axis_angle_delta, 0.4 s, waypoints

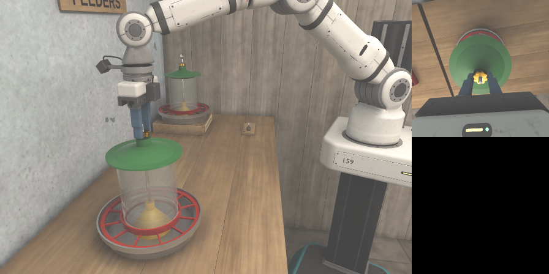R 577 -452 1059, 0 -2 -100, -95 -32 0, 32. Base. Camera 1032 21 1296, -78 -51 -37, -54 84 -1

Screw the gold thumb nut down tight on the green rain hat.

position: 0.1 0.0 -0.1; rotation: 0.01 -0.04 -1.00 10.6; gripper: 0.0
base: 0.0 0.0 0.0
